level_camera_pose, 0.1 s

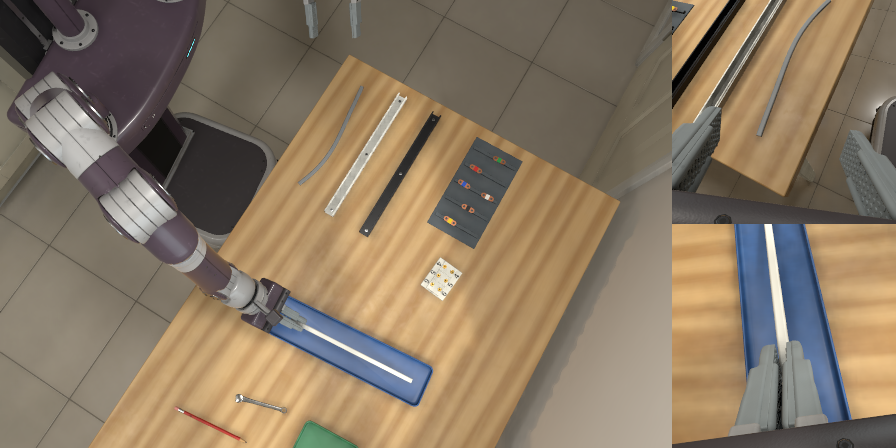R -92 1240 83, 61 73 -31, -45 0 -89, 7. L -12 1165 726, 8 67 -74, -92 34 21, 94. Base. Camera 1318, -1 97 23, 100 1 0
R477810271561573469455500411007 L497791431508567426408534521094 B500500500

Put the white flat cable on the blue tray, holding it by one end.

R477817271559573466451500413000
